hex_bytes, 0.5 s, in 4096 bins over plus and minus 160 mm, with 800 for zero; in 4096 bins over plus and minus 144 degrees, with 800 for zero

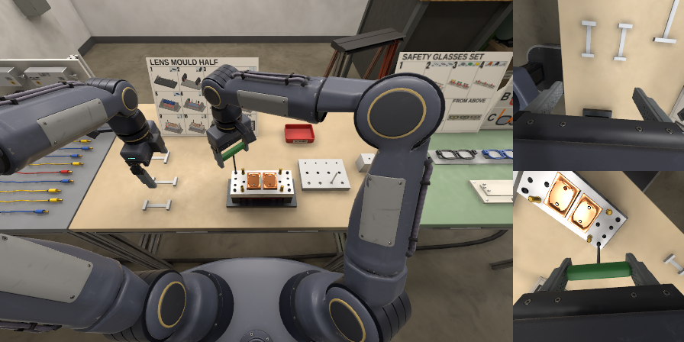R -68 476 389, 0 100 0, -74 0 -67, 83. L -278 469 343, 0 100 0, 0 0 100, 110. Base. Head 0 55. Camera 656, 0 82 57, 100 0 0

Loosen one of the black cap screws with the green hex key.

7FA7FF7FD7FE7F94805D1800800800800800800000800800800800800
